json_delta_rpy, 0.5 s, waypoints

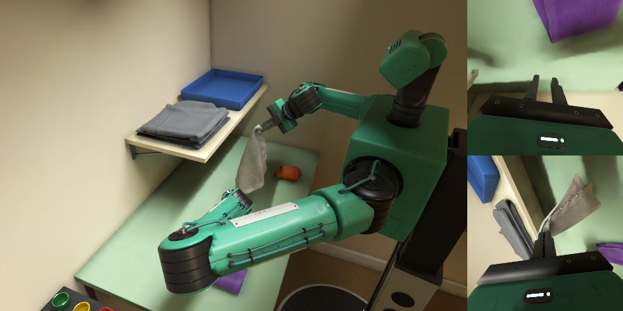R 485 -71 401, 71 3 -70, -70 8 -71, 2. L 504 221 140, 51 -14 -85, 26 97 0, 26. Base. Camera 63 836 953, 43 -71 -56, -85 -53 2

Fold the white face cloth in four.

{"right": {"position": {"x": -0.1, "y": 0.3, "z": 0.1}, "rotation": {"roll": -0.1, "pitch": -0.1, "yaw": 0.0}, "grip": 0.00}, "left": {"position": {"x": 0.1, "y": 0.0, "z": -0.1}}}
